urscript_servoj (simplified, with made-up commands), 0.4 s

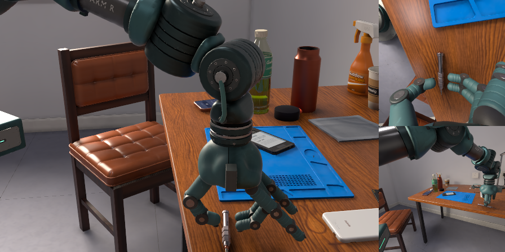R joints -13 64 55 0 62 -21, 758 172 20, 0 0 -100, 83 56 0, 22, tips 0 -21 129, 35 103 129, 12 19 131, -12 19 131, -35 103 129. Camera 1051 -299 404, -57 73 -37, 79 61 -1
servoj([-0.2291, 1.1086, 0.9582, -0.0015, 1.0782, -0.3595])
rq_move(210)
set_thumb([0.000, -0.021, 0.129])
set_index([0.035, 0.103, 0.129])
set_middle([0.012, 0.019, 0.131])
set_ring([-0.012, 0.019, 0.131])
set_little([-0.035, 0.103, 0.129])

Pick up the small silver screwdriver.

servoj([-0.2291, 1.1283, 0.9628, -0.0011, 1.0520, -0.3594])
set_thumb([0.000, -0.022, 0.128])
